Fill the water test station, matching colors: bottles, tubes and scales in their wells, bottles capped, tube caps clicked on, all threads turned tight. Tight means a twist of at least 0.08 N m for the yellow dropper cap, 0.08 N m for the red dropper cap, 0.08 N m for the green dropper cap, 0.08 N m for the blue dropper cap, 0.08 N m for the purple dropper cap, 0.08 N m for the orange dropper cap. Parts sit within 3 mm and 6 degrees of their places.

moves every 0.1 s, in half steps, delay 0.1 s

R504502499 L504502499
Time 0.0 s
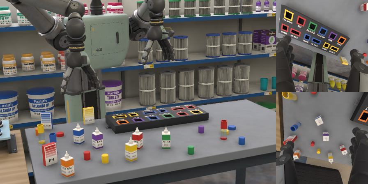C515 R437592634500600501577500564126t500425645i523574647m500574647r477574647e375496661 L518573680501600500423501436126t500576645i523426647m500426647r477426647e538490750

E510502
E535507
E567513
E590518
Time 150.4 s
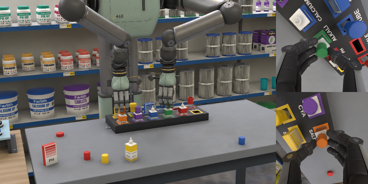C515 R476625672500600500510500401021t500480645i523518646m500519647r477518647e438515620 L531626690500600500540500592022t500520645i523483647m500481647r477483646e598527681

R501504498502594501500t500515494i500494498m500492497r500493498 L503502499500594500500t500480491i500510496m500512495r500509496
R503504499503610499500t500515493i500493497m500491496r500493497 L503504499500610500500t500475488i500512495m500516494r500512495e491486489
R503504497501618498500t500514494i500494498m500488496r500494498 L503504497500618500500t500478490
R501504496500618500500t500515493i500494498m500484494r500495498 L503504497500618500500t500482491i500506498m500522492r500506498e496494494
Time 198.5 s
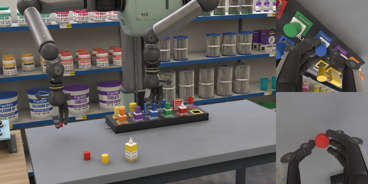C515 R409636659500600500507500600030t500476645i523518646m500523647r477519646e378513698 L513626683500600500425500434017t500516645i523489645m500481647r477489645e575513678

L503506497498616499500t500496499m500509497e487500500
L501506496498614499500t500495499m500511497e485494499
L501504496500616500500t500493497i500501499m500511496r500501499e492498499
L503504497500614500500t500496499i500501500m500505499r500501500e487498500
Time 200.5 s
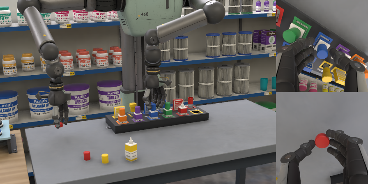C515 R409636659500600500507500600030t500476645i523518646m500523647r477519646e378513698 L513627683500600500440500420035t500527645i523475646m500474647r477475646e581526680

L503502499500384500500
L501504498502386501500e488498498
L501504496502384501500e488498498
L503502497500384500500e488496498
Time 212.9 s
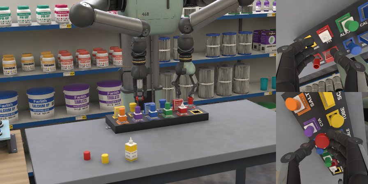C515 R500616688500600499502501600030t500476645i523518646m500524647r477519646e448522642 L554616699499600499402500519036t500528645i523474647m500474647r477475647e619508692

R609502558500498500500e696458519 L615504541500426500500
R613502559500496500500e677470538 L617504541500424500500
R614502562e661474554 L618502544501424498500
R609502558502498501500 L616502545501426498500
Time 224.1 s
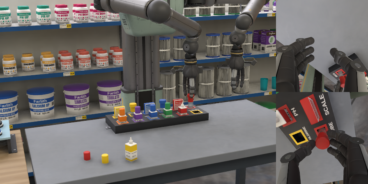C515 R559625721500600500497500600030t500476645i523520646m500524647r477519646e520523665 L616616726500600500456500410036t500528645i523474647m500474647r477475647e659511772

R499508497t500510497m500490497r500496499e516498516
R499514497e516500516
R499514497t500508498
R499512497t500505499m500493498r500500501
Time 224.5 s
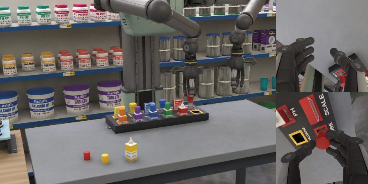C515 R559626721500600500497500600029t500478645i523517645m500525647r477515645e520523666 L616616726500600500456500410036t500528645i523474647m500474647r477475647e659511772

Rt500501500m500498500r500501500
R501506498t500499500i500501500m500501500
Rr500502500
Rt500499500i500502500r500502500
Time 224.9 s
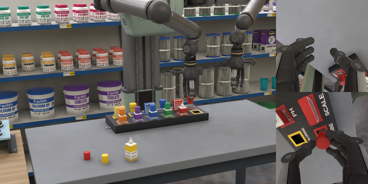C515 R559627721500600500497500600031t500477645i523517645m500526647r477516645e520523666 L616616726500600500456500410036t500528645i523474647m500474647r477475647e659511772

R499502496t500498500i500502500m500501500r500503500
Rt500496500i500504500m500503500r500504500
Rt500492500i500509501m500506500r500510501
R499500497i500510501r500511501
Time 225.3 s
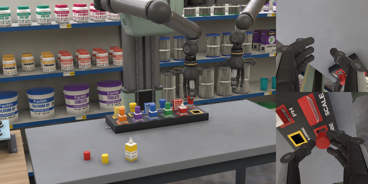C515 R559627721500600500497500600036t500474645i523520645m500528647r477519645e520523666 L616616726500600500456500410036t500528645i523474647m500474647r477475647e659511772

R499490497i500509501m500503499
R496476494t500501500i500501501m500496500r500502501
R487460483m500495500
R471454467i500498500
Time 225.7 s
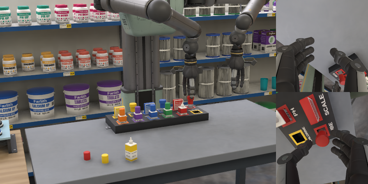C515 R559624721500600500497500600044t500469645i523529646m500531647r477528646e520522665 L616616726500600500456500410036t500528645i523474647m500474647r477475647e659511772

R446466440500496500500r500499500
R427486416500494500500
R416496404500492500500
R414502404501492503500e408472448
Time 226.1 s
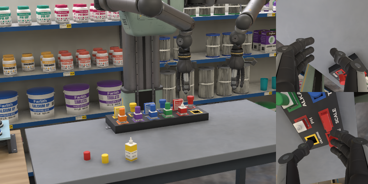C515 R549616710500600499495501600038t500471645i523526646m500527647r477527647e507515654 L616616726500600500456500410036t500528645i523474647m500474647r477475647e659511772

R416504404499490502500e403472455
R416504404500490500500e393472462
R417504407500490500500
R416502404499490502500
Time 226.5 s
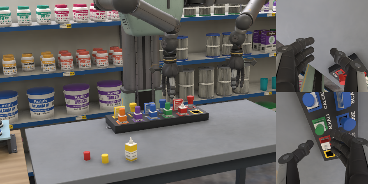C515 R530616689500600500488500599038t500471645i523526646m500527647r477527647e482510643 L616616726500600500456500410036t500528645i523474647m500474647r477475647e659511772

R416504404499492502500
R414504404500492500500
R414504404500490500500e386470508
R414502404500490500500e393472517
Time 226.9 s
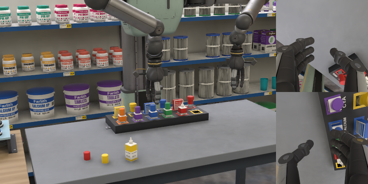C515 R511616668500600500481500598038t500471645i523526646m500527647r477527647e455506640 L616616726500600500456500410036t500528645i523474647m500474647r477475647e659511773

R414502404499490502500e384496524
R416504404499490502500e393506529
R414504404500490500500e399506536
R415504402500490500500e409506537
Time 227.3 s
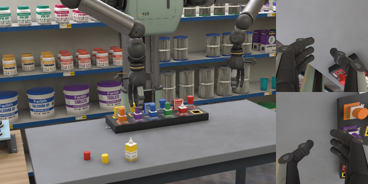C515 R492616648500600500474500596038t500471645i523526646m500527647r477527647e432504645 L616616726500600500456500410036t500528645i523474647m500474647r477475647e659511773

R414504404499490502500e430502533
R416502404497490501500
R416504404497492501500
R416504404500492500500e453508526
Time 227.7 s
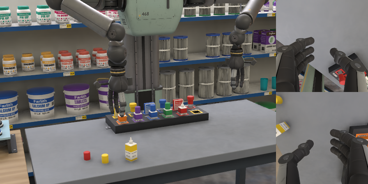C515 R473616628500600500466500594038t500471645i523526646m500527647r477527647e419505651 L616616726500600500456500410036t500528645i523474647m500474647r477475647e659511773

R414504404500490500500
R415510406499492502500
R422528411499494502500
R433548423
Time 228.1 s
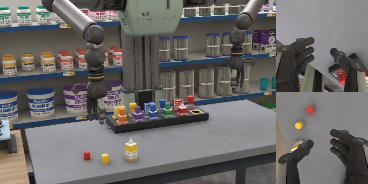C515 R455616607500600500461500592038t500471645i523526646m500527647r477527647e416508652 L616616726500600500456500410036t500528645i523474647m500474647r477475647e659511773

R456566447
R481570475
R493556489
R497538495
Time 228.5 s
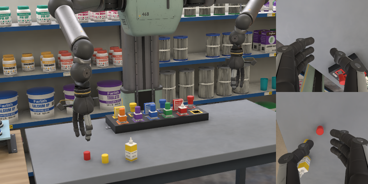C515 R445629596500600500459500591038t500471645i523526646m500527647r477527647e423515649 L616616726500600500456500410036t500528645i523474647m500474647r477475647e659511773

hold
R499508496500498500500
hold
R501506496500500500500
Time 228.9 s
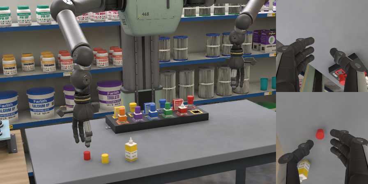C515 R444633596500600500459500591038t500471645i523526646m500527647r477527647e424518649 L616616726500600500456500410036t500528645i523474647m500474647r477475647e659511773

hold
R499506496
R503514492
R506528489
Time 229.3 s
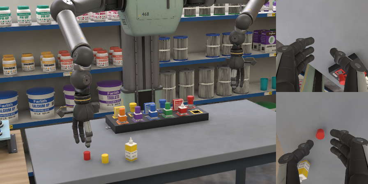C515 R445633596500600500459500591038t500471645i523526646m500527647r477527647e424518649 L616616726500600500456500410036t500528645i523474647m500474647r477475647e659511773

R506544489
R503552491t500502500i500498500m500497500r500497500
R500546494t500506500i500495500m500494500r500494500
R499532496t500509500i500491500
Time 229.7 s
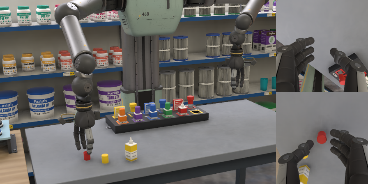C515 R446641595500600500458500591037t500472645i523526646m500526647r477526647e429524648 L616616726500600500456500410036t500528645i523474647m500474647r477475647e659511773

R499518496t500505500i500495500m500494500r500495500
Rt500505500i500495500m500494500r500495500
Rt500502500i500499500m500498500r500499500
Rt500513495i500494498m500493497r500493498
